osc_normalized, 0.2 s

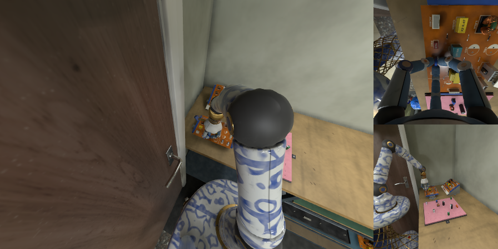R 408 230 43, 1 1 -100, 87 -50 0, 8, tips 0 -12 145, 11 7 145, -10 6 144. Base. Camera 6 183 677, 53 25 -81, 43 -90 0

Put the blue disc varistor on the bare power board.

[0.000, 0.000, 0.065, 0.000, 0.000, 0.000, 0.85, 0.000, -0.009, 0.005, 0.007, 0.000, 0.003, 0.000, 0.000, 0.000, 0.000, 0.000, 0.000]
